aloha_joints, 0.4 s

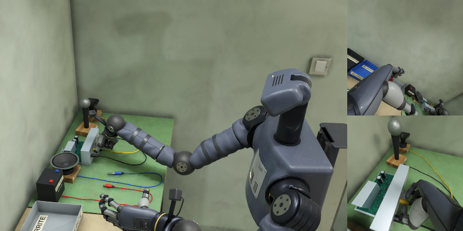R joints 49 3 23 66 147 84 -95, 691 -440 38, 49 15 -86, -16 -95 -26, 10, tips 16 29 106, 17 65 108, 7 43 69, -10 42 59, -22 40 54. L joints 36 13 18 126 57 -90 70, 525 189 352, 27 -95 -18, -96 -28 0, 96, tips 15 12 123, 21 -106 124, 4 -106 125, -13 -107 122, -28 -104 102. Torso joints 680. Base. Camera 461 1053 1128, -5 -85 -52, -100 3 5
[0.620, 0.228, 0.312, 2.200, 1.002, -1.563, 1.221, 1.00, 0.015, 0.012, 0.123, 0.021, -0.106, 0.124, 0.004, -0.106, 0.125, -0.013, -0.107, 0.122, -0.028, -0.104, 0.102, 0.850, 0.055, 0.400, 1.154, 2.557, 1.472, -1.656, 0.10, 0.016, 0.029, 0.106, 0.017, 0.065, 0.108, 0.007, 0.043, 0.069, -0.010, 0.042, 0.059, -0.022, 0.040, 0.054, 0.680, 0.000, 0.000, 0.000]

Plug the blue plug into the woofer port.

[0.623, 0.229, 0.312, 2.200, 1.003, -1.565, 1.223, 1.00, 0.015, 0.012, 0.123, 0.021, -0.106, 0.124, 0.004, -0.106, 0.125, -0.013, -0.107, 0.122, -0.028, -0.104, 0.102, 0.760, 0.018, 0.360, 1.439, 2.575, 1.621, -1.786, 0.10, 0.017, 0.030, 0.106, 0.017, 0.064, 0.108, 0.007, 0.044, 0.074, -0.010, 0.042, 0.064, -0.022, 0.040, 0.058, 0.678, 0.000, 0.000, 0.000]
